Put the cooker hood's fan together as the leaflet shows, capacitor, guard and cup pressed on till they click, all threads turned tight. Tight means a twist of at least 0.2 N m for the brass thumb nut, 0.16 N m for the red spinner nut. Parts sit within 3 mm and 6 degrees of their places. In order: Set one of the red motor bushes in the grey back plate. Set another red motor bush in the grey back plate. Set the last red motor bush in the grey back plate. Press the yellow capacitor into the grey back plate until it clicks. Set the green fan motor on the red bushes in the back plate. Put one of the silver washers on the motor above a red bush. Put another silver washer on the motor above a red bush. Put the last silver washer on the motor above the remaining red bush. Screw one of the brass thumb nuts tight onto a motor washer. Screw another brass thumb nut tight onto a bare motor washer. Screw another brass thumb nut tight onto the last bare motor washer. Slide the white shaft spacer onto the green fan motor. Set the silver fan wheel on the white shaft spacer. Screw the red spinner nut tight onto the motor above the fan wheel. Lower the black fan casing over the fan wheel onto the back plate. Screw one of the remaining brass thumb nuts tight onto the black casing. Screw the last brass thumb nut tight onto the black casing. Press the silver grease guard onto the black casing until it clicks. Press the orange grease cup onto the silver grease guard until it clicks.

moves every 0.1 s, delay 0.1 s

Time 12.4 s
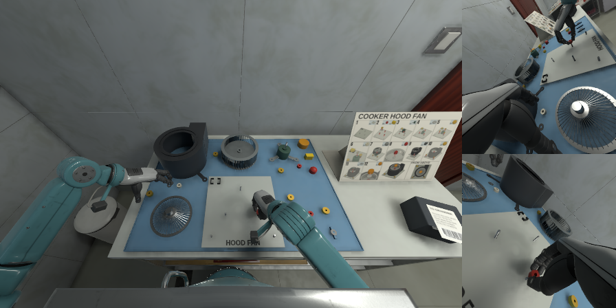C549 R523638304500600500480500598012t516532624i524558625m507560625e577611230 L430625319500600500421500438096t515512623i521394624m504394625e387594241 E500549

R500506500
R500506500
R500506500
R500506500
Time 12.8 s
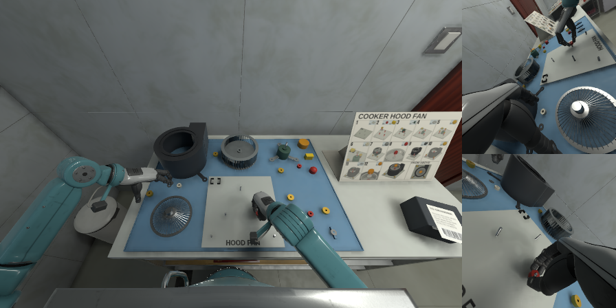C549 R523641304500600500480500598012t516532624i524558625m507560625e578611229 L430625319500600500421500438096t515512623i521394624m504394625e387594241 E500549

R500505500
R500505500t500510498
R500506500
hold
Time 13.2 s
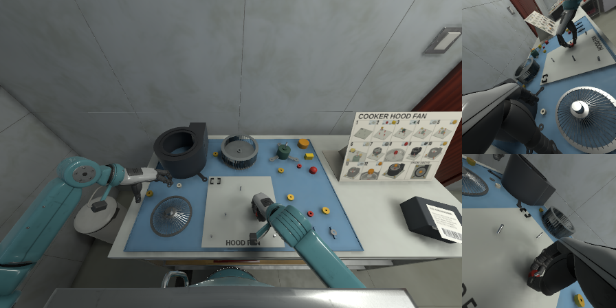C549 R523643304500600500480500598012t516532625i524557625m507560625e578611229 L430625319500600500421500438096t515512623i521394624m504394625e387594241 E500549

hold
Rt501508497i499496499m499497499
R500500500t500503499i500499500m500499500
R500499500t500499500i500501500m500501500
hold
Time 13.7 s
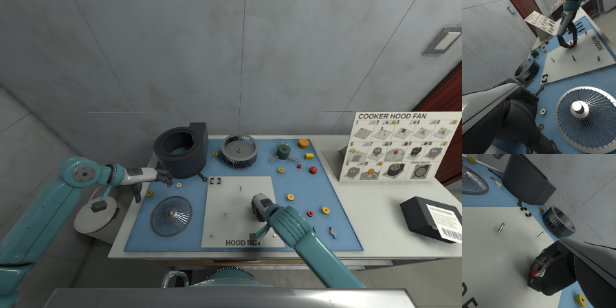C549 R523643304500600500480500598013t515532625i524558626m506561625e578611229 L430625319500600500421500438096t515512623i521394624m504394625e387594241 E500549

R500497500t500498500i500502499m500502499
R500495500t501500500i500500499m500500499
R500491500t500497500i500503500m500502500
R502486500t500493500i500509501m500508501
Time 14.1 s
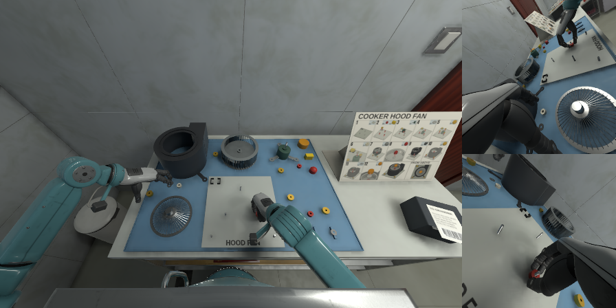C549 R523641304500600500480500598016t515530625i524560625m506562624e578611229 L430625319500600500421500438096t515512623i521394624m504394625e387594241 E500549

R511479501501498500500t500494500m500507501
R523475501500496500500i500506500
R539481501500493500500
R551490501500491500500
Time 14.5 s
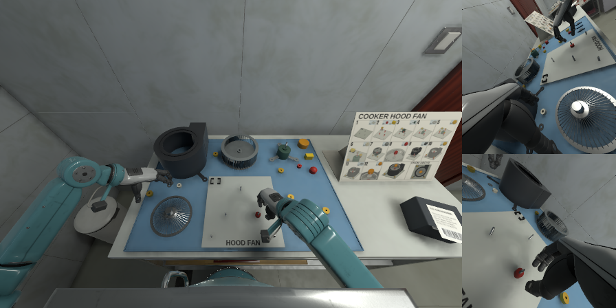C549 R533632304500600500474500597030t515524625i524569625m506569625e587608230 L430625319500600500421500438096t515512623i521394624m504394625e387594241 E500549

R557497501500490500500
R558502501500490500500
R557508501500491500500
R554511502499491500500
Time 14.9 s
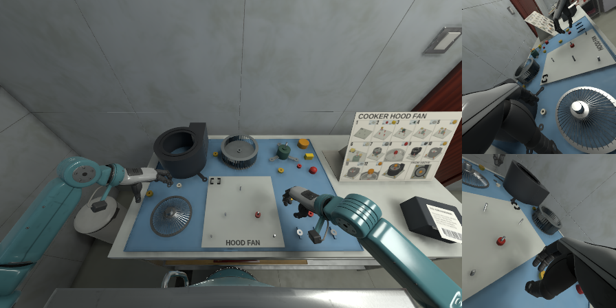C549 R558633304500600501460499592030t515524625i524569625m506569625e611591224 L430625319500600500421500438096t515512623i521394624m504394625e387594241 E500549

R545513502500493500500
R535515502500495500500
R521515500500497500500
R510512500500498500500
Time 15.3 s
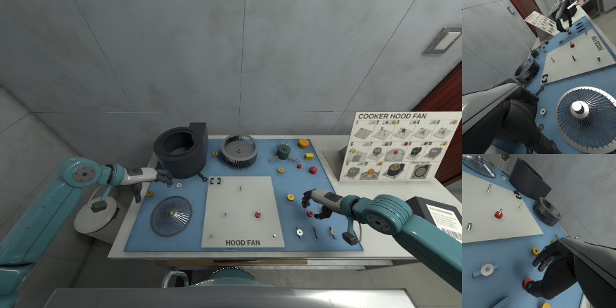C549 R573639305500600500453499588030t515524625i524569625m506569625e621579222 L430625319500600500421500438096t515512623i521394624m504394625e387594241 E500549

R503507499
R500502500
hold
hold
R499504500
